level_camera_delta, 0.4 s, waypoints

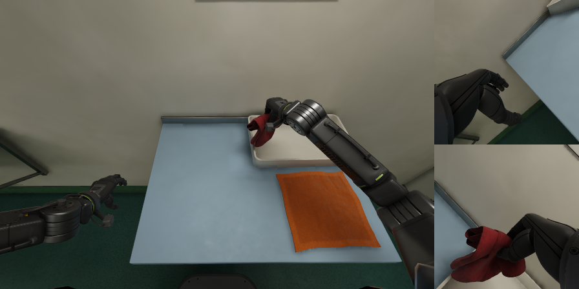R 174 461 488, -7 94 33, -20 -34 92, 8, tips 11 20 105, 14 41 105, 3 41 107, -11 40 103, -23 39 92. L -308 571 250, 2 98 17, -7 17 -98, 60, tips 13 -3 104, 18 -76 105, 3 -76 105, -11 -75 103, -22 -75 92. Base. Head 0 52. Camera 674, 0 78 62, 100 0 0

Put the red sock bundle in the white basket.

R569530582500523500492t503521495i502489496m501493497r500498499l500500500 L500500500500500500501t500500500i500500500m500500500r500500500l499497499 B500500500 E499500
